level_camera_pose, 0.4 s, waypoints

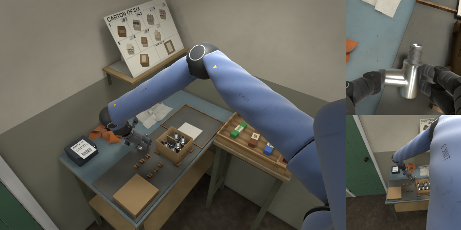R -179 936 824, 18 89 43, 92 -1 -39, 49, tips 0 -35 176, 15 37 178, -15 36 178. Base. Camera 988, 0 67 75, 100 0 0
R455734456518589543592499461049t500500500i500500500m500500500 B500500500

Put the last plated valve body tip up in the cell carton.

R453734454496566575600499506035t500521494i500483496m500481495
